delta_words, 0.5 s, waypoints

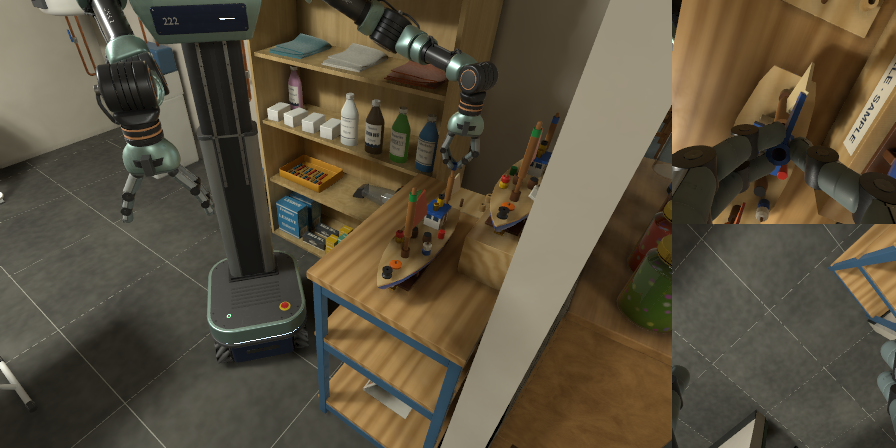R -319 435 598, 0 100 0, 97 0 23, 126, tips 0 -75 146, 12 74 147, -12 74 147. L 337 540 967, -4 100 -1, 95 4 -30, 4, tips 0 11 145, 12 -7 146, -12 -12 146. Base. Camera 785, 0 62 79, 100 0 0

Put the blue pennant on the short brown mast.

R right 0 tipaway 0m500500500 L down 31 near 1 close 4t500490496i500506497m500510496 B500500500
